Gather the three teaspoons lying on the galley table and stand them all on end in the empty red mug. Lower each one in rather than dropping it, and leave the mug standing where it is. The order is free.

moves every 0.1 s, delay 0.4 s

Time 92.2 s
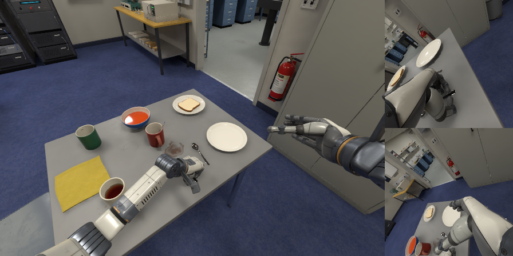C544 R554572328430534562571529564096t515488623i521606624m504606625r487607622l472604602e611564230 L502659339501600501429501430004t517471606i519448607m507457574r490460566l478461559e441611271

Lm500500497r500500497l501500498
Li501506497m500500497l500500498
Lm500500497r500500497l500500498
hold
Lm500500497r500499497l500499498
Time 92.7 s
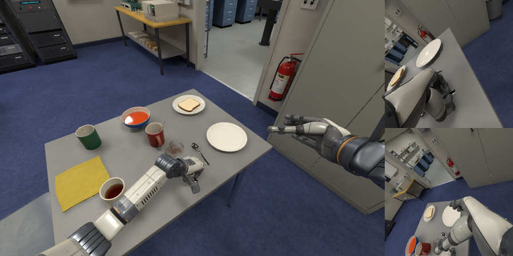C544 R554572328430534562571529564096t515488623i521606624m504606625r487607622l472604602e611564230 L502659339501600501429501430000t518466606i519446607m507456569r490460562l479460556e441611271

L500499501
L500496501m500500497l500499498
L500491501i501507496m500499498r499499498l500499498
L500487500
L500483501499498498500
L498480503496495496500t499495497i501508496m500499499r500498499
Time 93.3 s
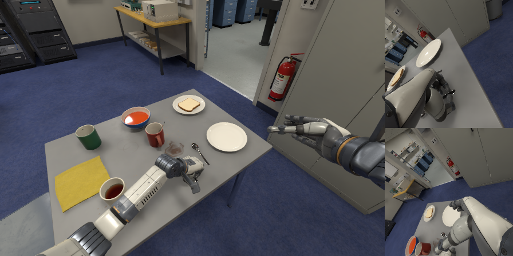C544 R554572328430534562571529564096t515488623i521606624m504606625r487607622l472604602e611564230 L501659339500600501429501430000t518466606i519446608m507456565r491459558l479459553e441611271

L496476505493492494500
L494471509492489492500t499498499i501506498m500500501r500499501l500500501
L492468513492488491500i501505498m500501503r500501502l500501502
L490469515492487491500
L489470518493487491500t499497498i501505497m500501503r500501502l501501502
